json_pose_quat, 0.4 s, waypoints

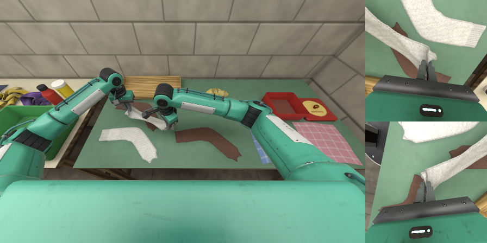R 480 74 131, 0 0 -100, 78 63 0, 4. L 596 314 126, 0 -1 -100, -7 100 -1, 4. Base. Head 0 54. Camera 129 2 661, 58 0 -81, 0 -100 0
{"right": {"position": [0.480, 0.074, 0.131], "rotation": [0.000, 0.431, 0.902, 0.001], "gripper": 0.004}, "left": {"position": [0.596, 0.314, 0.126], "rotation": [0.002, 0.036, -0.999, 0.004], "gripper": 0.004}, "base": [0.000, 0.000, 0.000], "head": [0.002, 0.949]}

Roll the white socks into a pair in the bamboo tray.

{"right": {"position": [0.462, 0.143, 0.131], "rotation": [0.000, 0.423, 0.906, 0.000], "gripper": 0.005}, "left": {"position": [0.575, 0.385, 0.126], "rotation": [0.002, 0.047, -0.999, 0.003], "gripper": 0.000}}
